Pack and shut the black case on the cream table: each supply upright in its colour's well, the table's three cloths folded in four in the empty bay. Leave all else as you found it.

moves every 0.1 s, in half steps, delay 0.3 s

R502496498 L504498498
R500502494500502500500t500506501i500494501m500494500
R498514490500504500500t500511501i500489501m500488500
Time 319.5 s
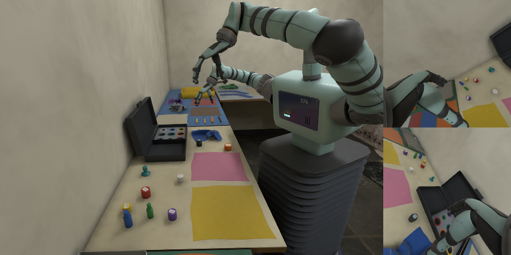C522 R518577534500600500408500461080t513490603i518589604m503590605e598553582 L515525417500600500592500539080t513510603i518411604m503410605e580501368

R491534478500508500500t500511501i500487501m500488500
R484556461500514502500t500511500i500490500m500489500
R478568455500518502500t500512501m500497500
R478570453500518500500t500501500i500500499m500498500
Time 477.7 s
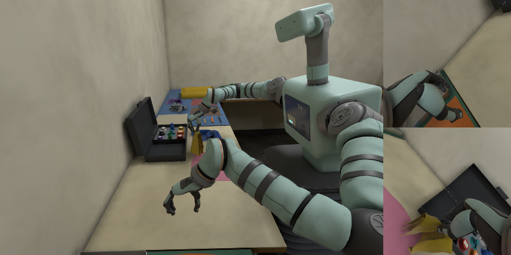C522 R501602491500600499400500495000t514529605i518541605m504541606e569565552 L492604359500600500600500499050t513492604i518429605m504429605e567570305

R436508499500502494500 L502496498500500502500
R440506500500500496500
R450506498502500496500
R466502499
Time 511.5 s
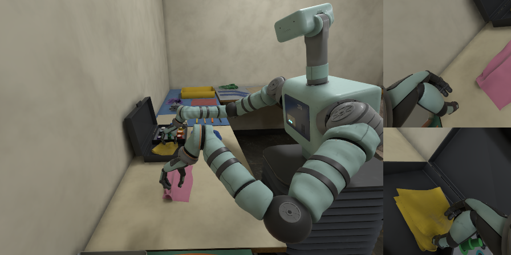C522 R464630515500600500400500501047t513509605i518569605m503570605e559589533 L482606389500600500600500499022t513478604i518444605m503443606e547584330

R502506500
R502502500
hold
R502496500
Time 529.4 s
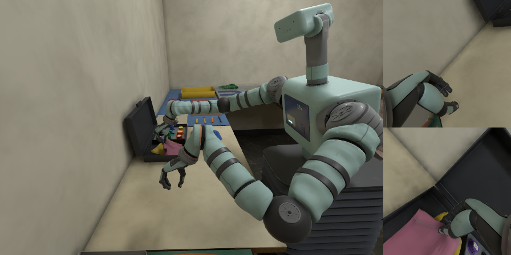C522 R457619496511599500401511501000t511530605i518541605m504543605e545579523 L482606388500600500600500499022t513478604i518444605m503443606e547584330

R484520499
R490514498
R494506498
R498500500
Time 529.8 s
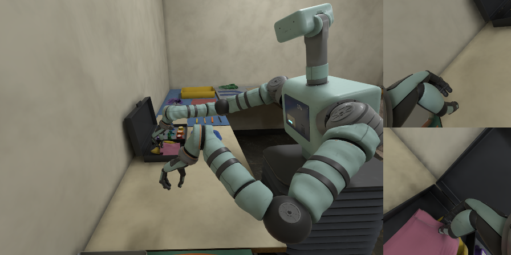C522 R452626496512599500401512501000t511530605i518541605m504543605e541579517 L482606388500600500600500499022t513478604i518444605m503443606e547584329

Rm501485491
hold
R504496500
Rt508542474
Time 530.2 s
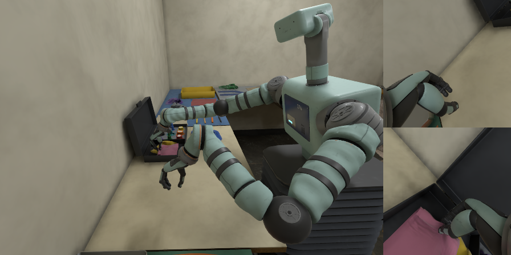C522 R450628495512599500401512501000t511530605i518541605m504543605e540579514 L482606388500600500600500499022t513478604i518444605m503443606e547584329

Rt506533483i498483490m501492494
Rt503511495i500503499m500504498
Rt502494499i500516501m500512500
Rt502490500i500516500m500513501
Rt502488501i500514500m500511501
Rt501494501i500505500m500504501
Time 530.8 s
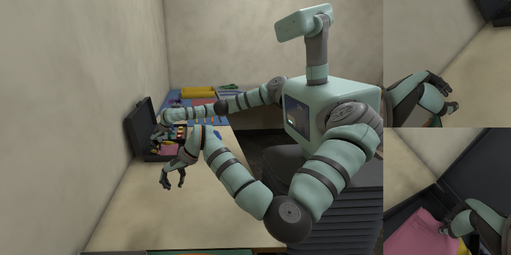C522 R450629495512599500401512501000t510530605i518541605m503544605e540579514 L482606388500600500600500499022t513478604i518444605m503443606e547584329

Rt500498500
Ri500498500m500499500
hold
hold
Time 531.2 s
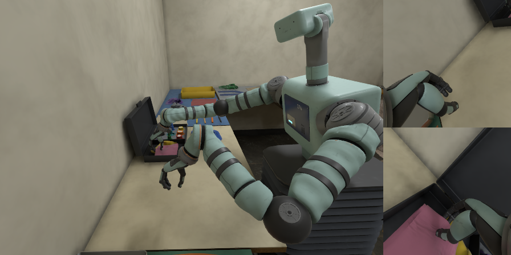C522 R450629495512599500401512501023t513522604i518558605m503558605e540579514 L482606388500600500600500499022t513478604i518444605m503443606e547584329

hold
R504486500t500495500i500505500m500505500 L505498514500502500500t500505501i500495500m500495500
R504470500500500502500 L511498530500506500500
R504448500500500506500 L516498559500512500500t500504500
R508432504500500510500 L523498583500516500500
R525438517500498510500 L526500593500518500500
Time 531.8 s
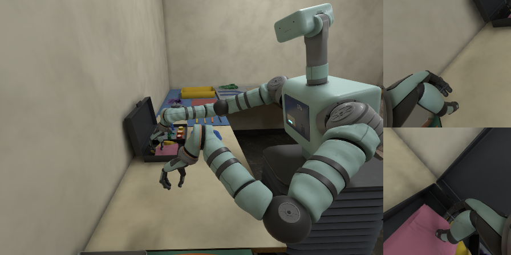C522 R450628495512599500401512501024t513521604i518557605m503558605e540579514 L482606390500600500600500498024t513479604i518443605m503442606e547584330

R543454530500496506500 L526500595500518500500
R556474540500496504500 L524500595500518500500
R562486545500496504500 L524498595502518502500
R564492547500494502500 L526500595502518502500
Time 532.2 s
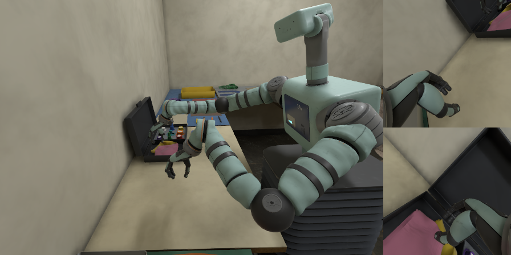C522 R452616497506600500400506501032t513517604i518562605m503562605e543577521 L486607406500600500599500487031t513483604i518439605m503438606e543585339

R564492547498494502500 L526500593500520500500
R564492545500494502500 L524500591500520500500
R566494541500494502500 L524500591502518500500
R571496535500494500500 L526502591502518500500
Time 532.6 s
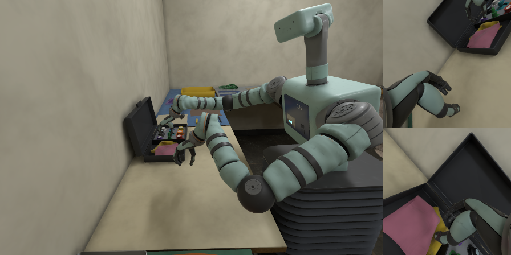C522 R462612505502600500400502498032t513517604i518562605m503562605e554578536 L491608424500600500597500476032t513483604i518439605m503438606e538586354

R575498525500494500500 L526502591502518500500
R578502513500494500500 L526506591502516500500
R578504503498494498500 L528508589502514502500
R578504499498494498500 L530510589502514502500
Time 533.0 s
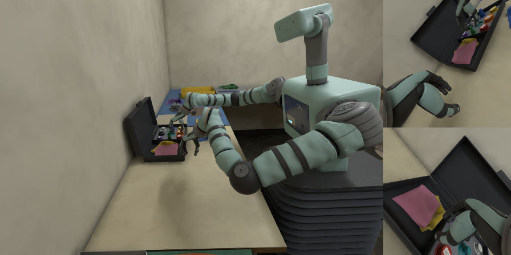C522 R476611515500600500400500493032t513517604i518562605m503562605e569577548 L496608445500600499592500462032t513483604i518439605m503438606e536585369

R578504499500494498500 L528510587502514500500
R572504501500494498500 L525508579502514500500
R560502500500494500500 L523508567502512500500e508474554
R544500498 L516504547502508500500e501470536
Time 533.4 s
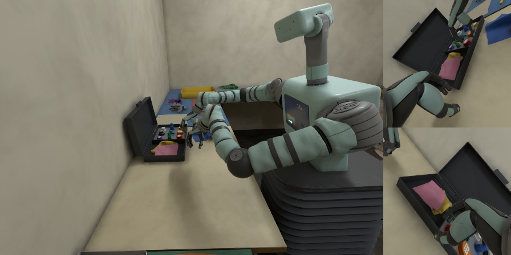C522 R493612518500600500401500489032t513517604i518562605m503562605e583572556 L502611466500600499587500451032t513483604i518439605m503438606e537584385

R528500497498498498500 L509500526502504500500e499478522
L504498510e500490510
Le500496504
R502496498
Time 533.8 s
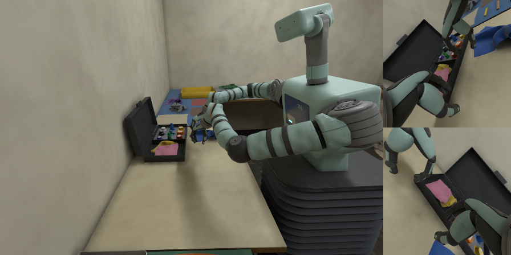C522 R507613518499600500401499484032t513517604i518562605m503562605e594566560 L507613483500600499582499443032t513483604i518439605m503438606e539579397

hold
hold
hold
L502498496
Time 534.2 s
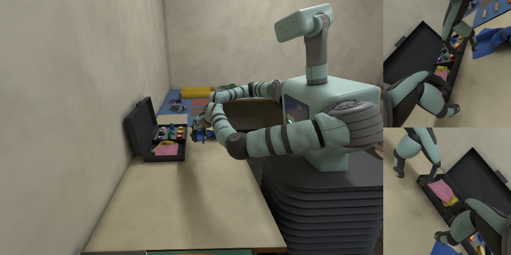C522 R509614518500600499401500484032t513517604i518562605m503562605e595565561 L507614486500600500581500442032t513483604i518439605m503438606e539577398

L502498494
hold
hold
hold
B500497500
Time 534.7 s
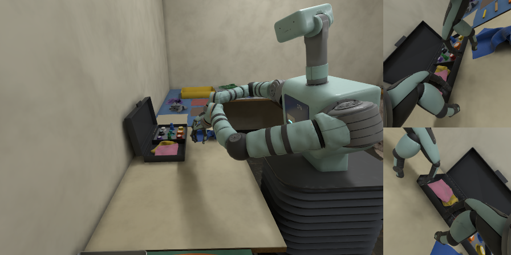C522 R509614518500600499401500484032t513517604i518562605m503562605e595565561 L507614485500600500581500442032t513483604i518439605m503438606e539578398

B500487500
B500472500
L502498508 B500459500
B499450500
B499444500
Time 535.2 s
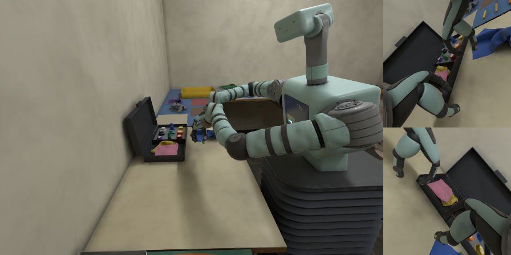C522 R509613519500600500401500484032t513517604i518562605m503562605e595565563 L507613486500600501581500442032t513483604i518439605m503438606e539578400

B500441501
B500443501
R500496494502500500500 B499449500
R502494494 B499459500
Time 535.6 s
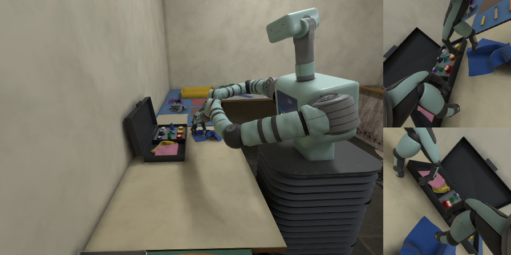C522 R510614541500600499401500484032t513517604i518562605m503562605e596565584 L508614509500600500581500442032t513483604i518439605m503438606e539577421

B500471500
B500485500
hold
hold
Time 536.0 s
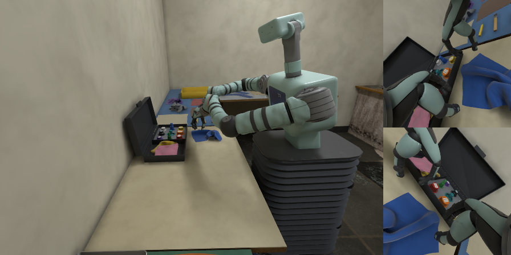C522 R510614564500600500401500484032t513517604i518562605m503562605e595565606 L508614531500600500582499442032t513483604i518439605m503438606e540578443

hold
hold
hold
hold
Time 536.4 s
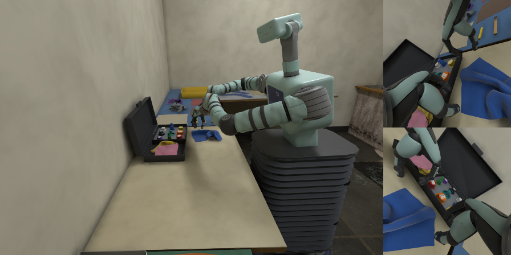C522 R510613566500600500401500484032t513517604i518562605m503562605e595565610 L508614534500600500582500442032t513483604i518439605m503438606e540578446

hold
hold
hold
R502498498 L502498498
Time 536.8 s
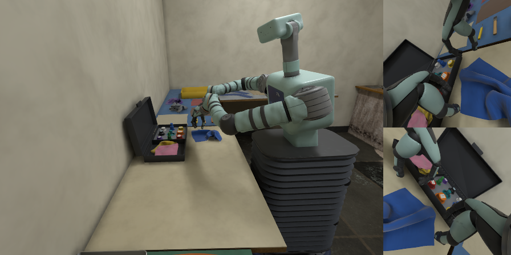C522 R510614567500600500401500484032t513517604i518562605m503562605e596565610 L508614535500600500582500442032t513483604i518439605m503438606e540577447

R502504500 L502504500
R502514500 L502514500e498494502
R502530500 L502528500e496490500
R502542500 L502542500e498494502
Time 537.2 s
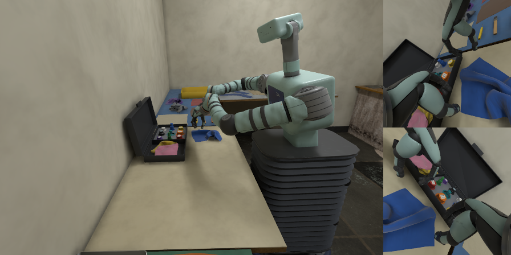C522 R510614567500600500401500484032t513517604i518562605m503562605e596565610 L508614534500600500582500442032t513483604i518439605m503438606e540578447

R502548500 L502548500e502496504
R502548500 L502548500e502496508
R502544502 L504544502e502494510
R502538500 L504536500e502494512
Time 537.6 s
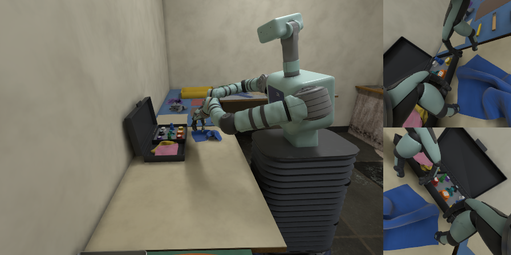C522 R510619567500600500401500484032t513517604i518562605m503562605e596570609 L508619535500600500582500442032t513483604i518439605m503438606e539577447

R502526500 L502524498e504492510
R502514498 L502512500e502494508
R502504498 L502504498e502498506
hold
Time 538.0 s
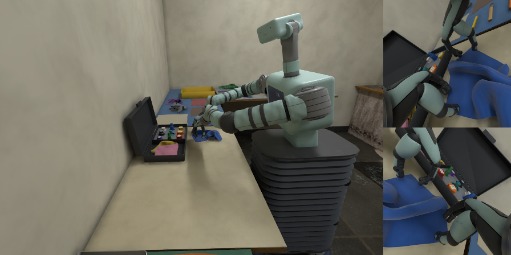C522 R510631568500600500401500484032t513517604i518562605m503562605e597578607 L508631535500600500582500442032t513483604i518439605m503438606e540575448

L502496498
hold
hold
hold
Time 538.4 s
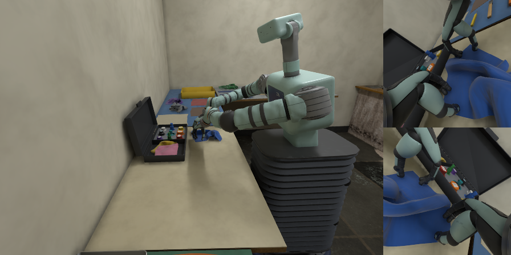C522 R510633568500600500401500484032t513517604i518562605m503562605e597579607 L508633536500600500582500442032t513483604i518439605m503438606e540574449

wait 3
L502498498
R502498498 L502500498
R502502498 L502502498
R502502498 L502502498
R502502498
L502504498
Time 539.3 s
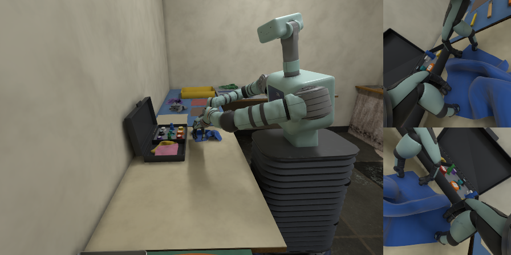C522 R510633568500600500401500484032t513517604i518562605m503562605e597579606 L508633536500600500582500442031t513483604i518439605m503439605e540575449

hold
R500504498 L502502498
hold
R502502498
Rt500501501m501501501
hold
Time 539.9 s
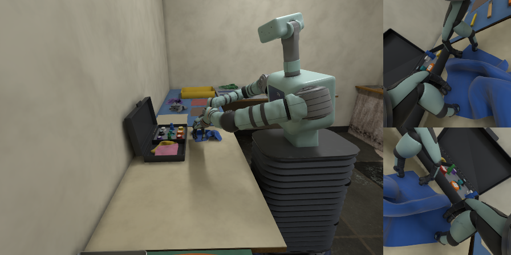C522 R510634568500600500401500484032t513516604i518561605m503561605e597580606 L508634536500600500582500442031t513483604i518439605m503439605e540575449

hold
Lm501499500
Rm500501500 Li500499500
Rt501507500i500495500m499495500 Lt500495500i500505500m500505500
R502502500 Lm500504500
Rt501508499i500495500m500495500 Lm500504500
Rt500507499i500495500m500495500 Lt500496500i500505500m500505500
Ri500495500m500495500 Lt500496500i500505500
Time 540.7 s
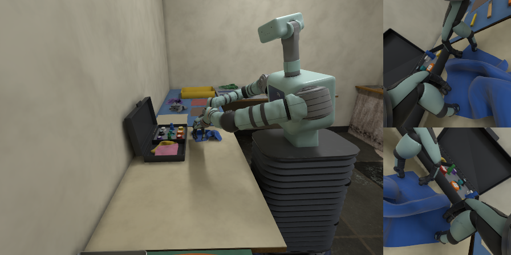C522 R510633568500600500401500484028t512519605i518559605m503559605e597580606 L508634536500600500582500442028t513481604i518440605m504441605e540575449

Rt500504500i500495500m500495500 Lt500496500i500505500m500504500
Rt500504500i500495500m500495500 Lt500496500i500505500m500505500
Rt500504500i500495500m500495500 Lt500496500i500505500
Rt500505500i500495500m500495500 Lt500496500i500505500m500505500
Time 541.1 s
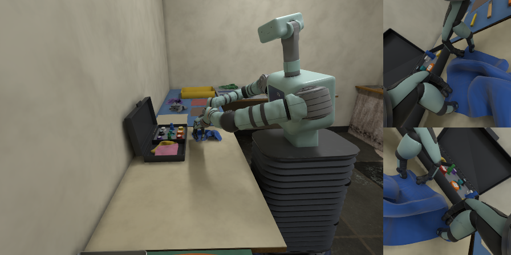C522 R510634568500600500401500484015t513526604i518553605m503553605e597580606 L508634536500600500582500442018t513477604i518446605m504446605e540575449

Rt500505500i500495500m500495500 Lt500496500i500505500m500505500
R502502498t500505500i500495500m500495500 Lt500496500i500505500m500505500
Rt500505500i500494500m500495500 Lt500495500i500505500m500505500
Rt500505500i500494499m500495500 Lt500495500i500506499m500505500
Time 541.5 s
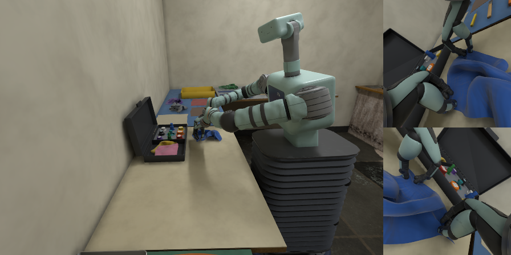C522 R510634568500600500401500484004t513530605i518547605m503547605e597580606 L508633536500600500582500442008t513473604i518452605m504451605e540575449

Rt500504500i500494499m500494500 Lt500495500i500506499m500505500
Rt501511496i499492497m500496498 Lt500495500m500505500
Rt503529487i497482491m501491494 L500502498t500493500i500503499m500505500
Rt506541475i496474485m502487491 Li500503499m500500499
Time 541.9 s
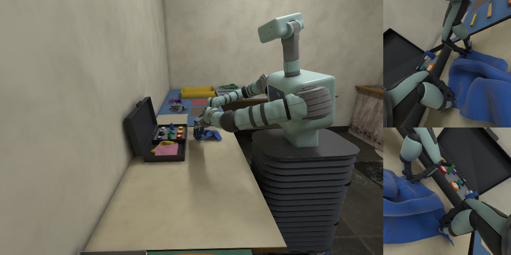C522 R510633568500600500401500484000t512531606i518544606m503543606e597580606 L508633536500600500582500442000t513469605i518458605m504457605e540575449

Rt507544471i496472482m502485490 Lt502480492i499510495m500507496
Rm502485491 L502502498t504466482i496521488m501512493
R502502498i496474483 Lt507457471i494527482m502516491
Rt507531477i497480486 Lt507463475i493523485
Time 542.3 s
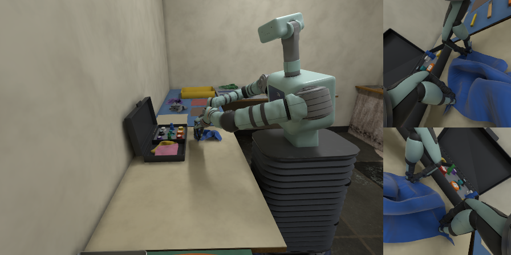C522 R510633568500600500401500484000t512532605i518541605m503541605e597580606 L508633536500600500582500442000t512466606i518459605m504459605e540575450

R502500498t507530478i497481487 L502498498t507468478i495522485
Rt507529479 L502498496t507474481m501508495
hold
hold
